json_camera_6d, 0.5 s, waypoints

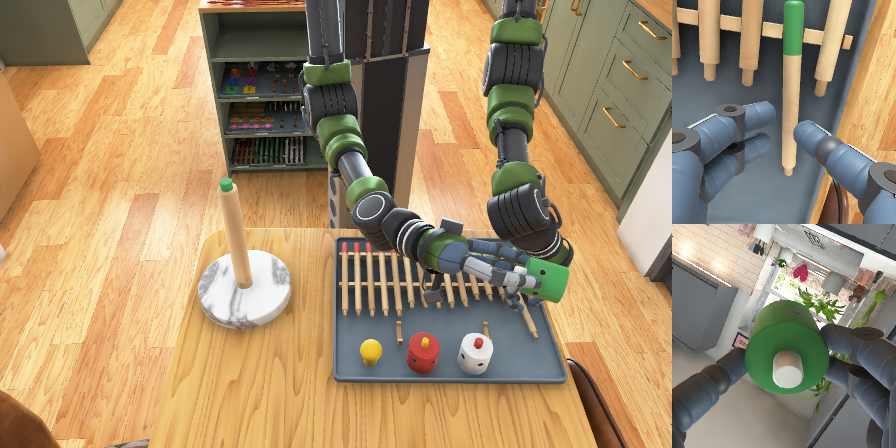R 265 71 721, 94 27 -19, 24 -19 95, 42, tips 0 -29 144, 12 30 146, -12 30 146. L 352 141 960, 0 72 69, 100 -3 4, 12, tips 0 15 146, 12 -14 146, -12 -14 147. Base. Camera 1762, 0 -72 -69
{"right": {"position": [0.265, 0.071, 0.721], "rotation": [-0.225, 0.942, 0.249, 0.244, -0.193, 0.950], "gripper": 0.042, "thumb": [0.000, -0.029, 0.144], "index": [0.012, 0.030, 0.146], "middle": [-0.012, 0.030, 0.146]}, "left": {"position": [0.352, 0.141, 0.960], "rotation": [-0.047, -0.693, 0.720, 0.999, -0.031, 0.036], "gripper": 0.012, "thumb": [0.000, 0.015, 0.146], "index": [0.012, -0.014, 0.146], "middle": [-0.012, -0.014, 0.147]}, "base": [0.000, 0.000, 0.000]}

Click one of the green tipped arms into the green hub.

{"right": {"position": [0.265, 0.070, 0.721], "rotation": [-0.225, 0.942, 0.249, 0.244, -0.193, 0.950], "gripper": 0.028, "thumb": [0.000, 0.000, 0.134], "index": [0.012, 0.004, 0.137], "middle": [-0.012, 0.004, 0.138]}, "left": {"position": [0.357, 0.161, 0.982], "rotation": [-0.118, -0.689, 0.715, 0.993, -0.086, 0.081], "gripper": 0.000, "thumb": [0.000, 0.011, 0.146], "index": [0.012, -0.010, 0.146], "middle": [-0.012, -0.010, 0.147]}, "base": [0.000, 0.000, 0.000]}
